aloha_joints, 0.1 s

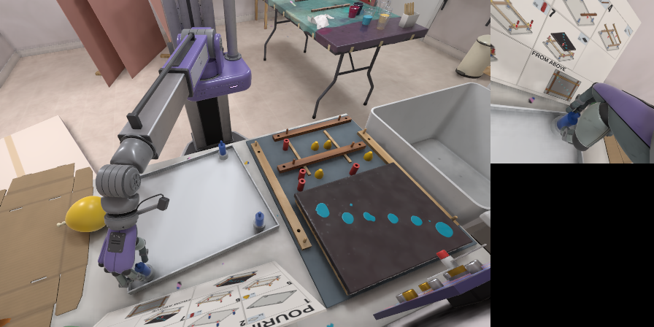R joints 24 93 289 0 -55 2, 865 -345 59, 2 0 -100, 90 -43 2, 26, tips 15 26 122, 23 67 123, 7 67 123, -8 29 65, -17 31 57. Torso joints 513. Base. Camera 1109 -143 639, -62 19 -76, 33 94 -3
[0.418, 1.629, 0.289, -0.006, -0.961, 0.031, 0.28, 0.015, 0.026, 0.122, 0.023, 0.067, 0.123, 0.007, 0.067, 0.123, -0.008, 0.029, 0.065, -0.017, 0.031, 0.057, 0.513, 0.000, 0.000, 0.000]

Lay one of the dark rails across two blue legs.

[0.417, 1.629, 0.289, -0.007, -0.961, 0.032, 0.49, 0.015, 0.016, 0.122, 0.023, 0.078, 0.123, 0.007, 0.078, 0.123, -0.008, 0.029, 0.073, -0.017, 0.031, 0.065, 0.513, 0.000, 0.000, 0.000]
